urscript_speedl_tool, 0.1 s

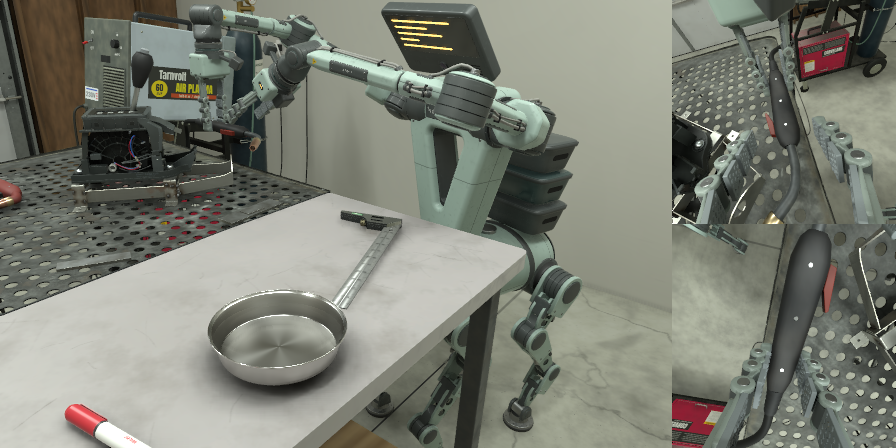R -296 293 1328, 0 100 -1, -65 -1 -76, 28. L -200 255 1238, -57 59 57, 70 0 71, 66. Camera 400, 0 39 92, 100 -1 0

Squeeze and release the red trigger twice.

speedl(in_tool([0.001, 0.001, 0.000, 0.00, 0.00, 0.00]), a=5) # right
rq_move(255) # right
speedl(in_tool([-0.007, -0.008, 0.127, -0.04, 0.00, 0.05]), a=5) # left
rq_move(111) # left
